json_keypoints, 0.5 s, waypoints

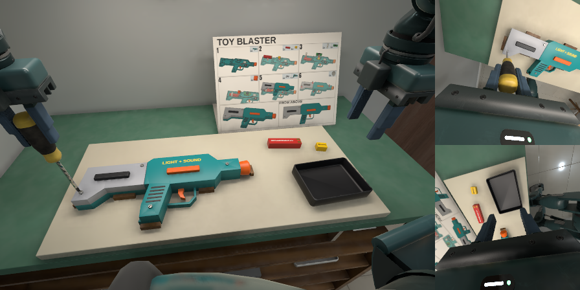R 317 -392 222, 0 -1 -100, -98 21 0, 52. L 461 173 228, 0 1 -100, -11 -99 -1, 29. Base. Head -19 43. Camera 108 -27 460, 69 -24 -68, -33 -95 0
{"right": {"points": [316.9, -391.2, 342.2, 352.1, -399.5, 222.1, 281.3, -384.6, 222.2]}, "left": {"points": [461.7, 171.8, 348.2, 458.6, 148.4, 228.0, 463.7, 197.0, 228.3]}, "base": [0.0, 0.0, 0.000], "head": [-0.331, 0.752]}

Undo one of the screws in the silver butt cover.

{"right": {"points": [316.7, -391.1, 342.3, 351.9, -399.5, 222.3, 281.1, -384.5, 222.3]}, "left": {"points": [456.7, 171.4, 347.9, 448.2, 169.6, 227.8, 467.7, 175.3, 228.0]}, "base": [-0.1, 0.1, 0.000]}
